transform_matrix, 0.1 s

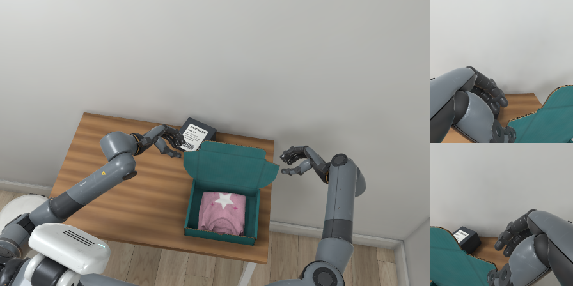R 668 -363 231, -10 76 -65, 99 13 0, 31, tips 17 23 123, 26 70 124, 6 71 125, -15 71 121. L 626 -26 231, 9 -76 -64, -99 -13 1, 31, tips 17 -23 124, 26 -71 125, 6 -71 125, -15 -71 121. Base. Camera -112 -246 1323, 58 9 -81, 25 -97 8
right matrix: -0.087 0.991 -0.098 0.668 0.640 0.131 0.757 -0.363 0.764 0.004 -0.646 0.231; gripper: 0.031; thumb: 0.017 0.023 0.123; index: 0.026 0.070 0.124; middle: 0.006 0.071 0.125; ring: -0.015 0.071 0.121
left matrix: 0.089 -0.992 0.094 0.626 -0.634 -0.130 -0.763 -0.026 0.768 0.008 -0.640 0.231; gripper: 0.031; thumb: 0.017 -0.023 0.124; index: 0.026 -0.071 0.125; middle: 0.006 -0.071 0.125; ring: -0.015 -0.071 0.121
base: 0.000 0.000 0.000

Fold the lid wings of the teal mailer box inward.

right matrix: -0.087 0.991 -0.097 0.666 0.639 0.131 0.758 -0.355 0.764 0.004 -0.645 0.223; index: 0.026 0.070 0.125; middle: 0.006 0.070 0.124
left matrix: 0.089 -0.992 0.095 0.627 -0.633 -0.130 -0.763 -0.033 0.769 0.008 -0.639 0.223
